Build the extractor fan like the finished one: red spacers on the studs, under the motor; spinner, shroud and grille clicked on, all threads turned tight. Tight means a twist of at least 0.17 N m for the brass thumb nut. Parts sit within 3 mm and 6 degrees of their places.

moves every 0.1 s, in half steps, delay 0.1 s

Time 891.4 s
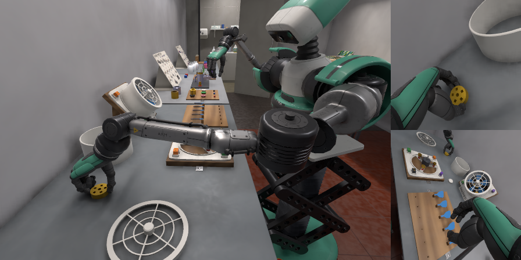C526 R523545509500600500423500436026t515526624i524567625m506567625r490541566l478539560e599551552 L431591353500600500600500494039t515480624i524426625m506426625r490459563l479461557e537543331

L500480500i499511498e500484500
L500472500i499510498r500500497l500500498
L500470500t501484497i499508499m499508498r500499497l500500498
L500472500t501488498i499505499m499506498l500500498
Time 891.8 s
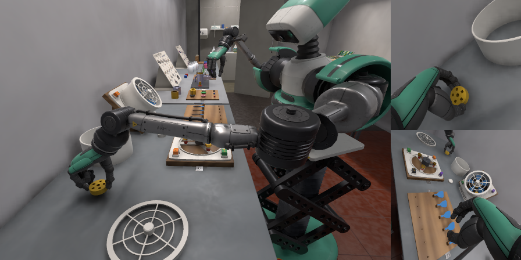C526 R524545509500600500423500436026t515526624i524567625m506567625r490541566l478539560e599550552 L431586353500600500600500494039t515480624i524427625m507426625r490459560l479460554e537540331

L500470500t501492499i499504500m500504499r500499497l500499498
L500480500t500494499i500503499m500503499
Lt500495499r499499499l500499499
Lm500502499r499499501
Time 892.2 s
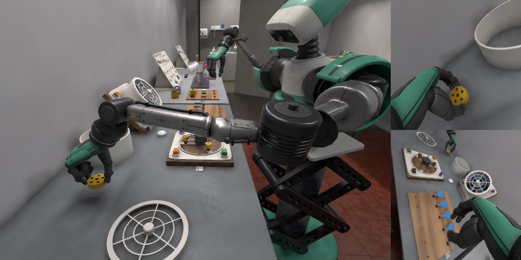C526 R524545509500600500423500436026t515526624i524567625m506567625r490541566l478539560e599550552 L431582353500600500600500494040t515481624i524426625m506426625r490458557l478459552e537538330

Lt500492499m500503499l500500501
L502498501t501487498i499505500m500505499r500500501
L513484510t501482497i499508499m500508498r500500499l501500500
L528470522l500499499
